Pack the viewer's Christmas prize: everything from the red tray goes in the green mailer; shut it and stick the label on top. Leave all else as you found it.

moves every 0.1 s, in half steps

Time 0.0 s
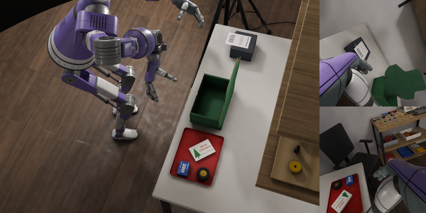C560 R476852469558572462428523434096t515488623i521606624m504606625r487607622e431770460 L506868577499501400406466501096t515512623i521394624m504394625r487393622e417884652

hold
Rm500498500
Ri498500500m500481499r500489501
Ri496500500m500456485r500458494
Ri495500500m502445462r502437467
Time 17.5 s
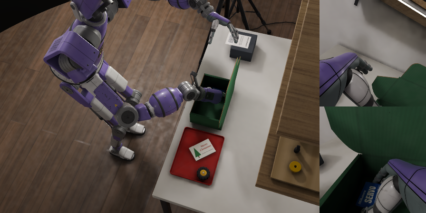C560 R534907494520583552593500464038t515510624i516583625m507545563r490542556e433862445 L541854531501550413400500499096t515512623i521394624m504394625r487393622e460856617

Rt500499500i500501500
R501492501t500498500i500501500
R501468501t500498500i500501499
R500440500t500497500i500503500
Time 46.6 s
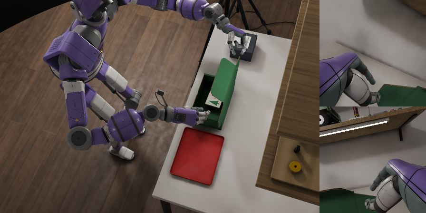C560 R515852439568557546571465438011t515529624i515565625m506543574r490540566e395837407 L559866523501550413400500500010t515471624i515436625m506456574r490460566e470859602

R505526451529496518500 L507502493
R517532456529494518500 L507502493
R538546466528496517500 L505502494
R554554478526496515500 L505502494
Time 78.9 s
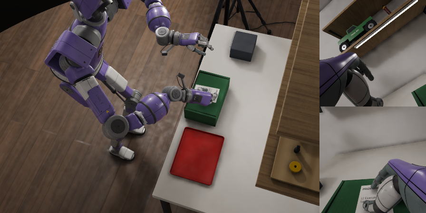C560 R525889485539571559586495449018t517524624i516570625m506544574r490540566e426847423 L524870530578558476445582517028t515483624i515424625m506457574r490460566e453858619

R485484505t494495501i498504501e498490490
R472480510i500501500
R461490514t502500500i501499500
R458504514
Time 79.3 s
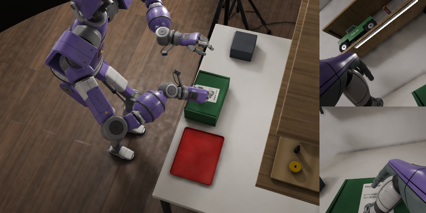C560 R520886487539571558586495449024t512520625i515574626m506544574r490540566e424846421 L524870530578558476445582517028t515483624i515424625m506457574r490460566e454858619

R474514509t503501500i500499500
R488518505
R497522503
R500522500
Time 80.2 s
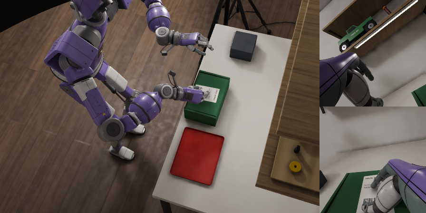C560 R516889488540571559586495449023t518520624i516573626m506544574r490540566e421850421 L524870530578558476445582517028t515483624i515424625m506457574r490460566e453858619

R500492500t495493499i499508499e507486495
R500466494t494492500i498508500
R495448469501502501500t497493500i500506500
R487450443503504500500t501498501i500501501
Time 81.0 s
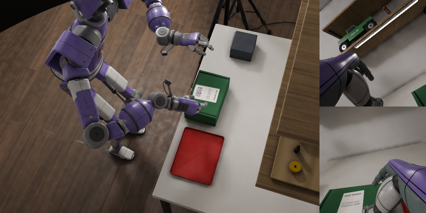C560 R511876465543569558582498443032t514514624i515579625m506544574r490540566e410836409 L524871530578558476445582517028t515483624i515424625m506457574r490460566e453858619

R482480412504508501500
R483478413504508501500
R486484429504508501500
R490488448503506500500
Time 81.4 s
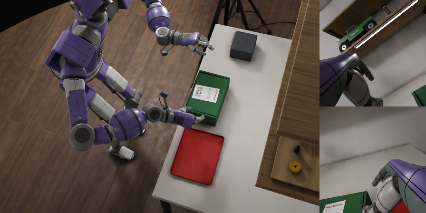C560 R507871448546567558578500438032t515514624i515579625m506544574r490540566e399828404 L524870530578558476445582517028t515483624i515424625m506457574r490460566e453858619

R494494473
hold
hold
hold
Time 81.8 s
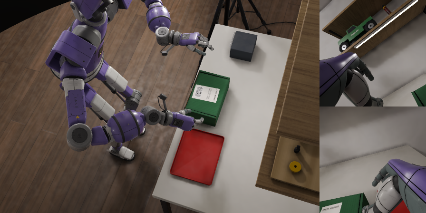C560 R507871446547567558578500437032t515514624i515579625m506544574r490540566e397827403 L524870530578558476445582517028t515483624i515424625m506457574r490460566e453858619

R500500500
hold
hold
hold
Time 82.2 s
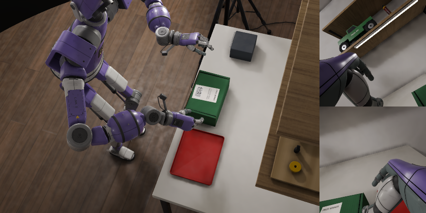C560 R507871446547567558578500437032t515514624i515579625m506544574r490540566e397827403 L524870530578558476445582517028t515483624i515424625m506457574r490460566e453858619

hold
hold
hold
hold
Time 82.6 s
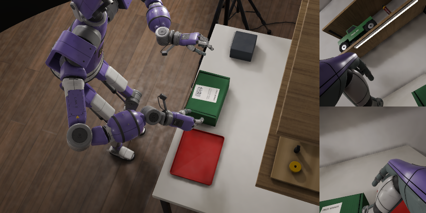C560 R507871446547567558578500437032t515514624i515579625m506544574r490540566e397827403 L524870530578558476445582517028t515483624i515424625m506457574r490460566e453858619

done
